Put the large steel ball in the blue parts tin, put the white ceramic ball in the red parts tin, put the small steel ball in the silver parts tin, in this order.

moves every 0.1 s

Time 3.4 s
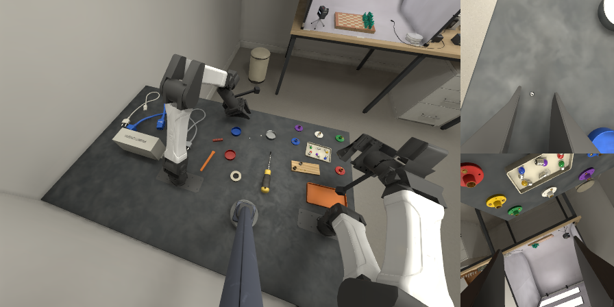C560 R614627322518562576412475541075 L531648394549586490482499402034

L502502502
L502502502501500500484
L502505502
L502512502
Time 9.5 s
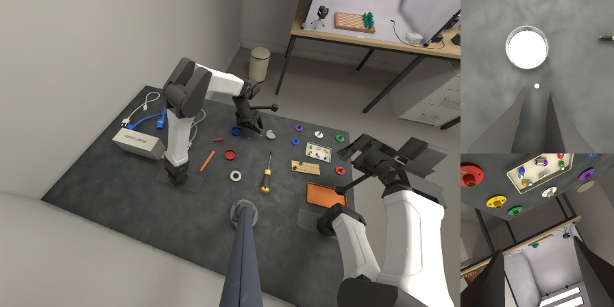C560 R614627322518562576412475541075 L543646368540590480457500410025

L508510499
hold
L501503499
hold
L500504499499500501493
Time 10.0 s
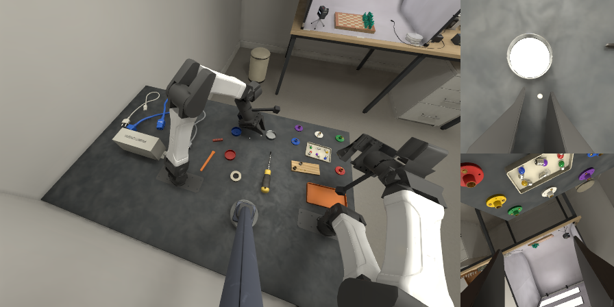C560 R614627322518562576412475541075 L546649367541589481456501410025

L498508496
L497513493
L497517494
L498518496500500500500
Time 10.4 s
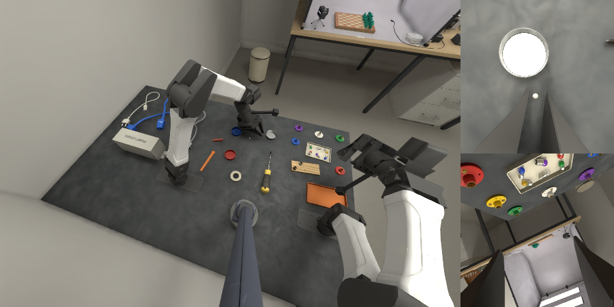C560 R614627322518562576412475541075 L545652366540589480456500410018

L499514498
L499511499
L500508498
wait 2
L500508499500500501481
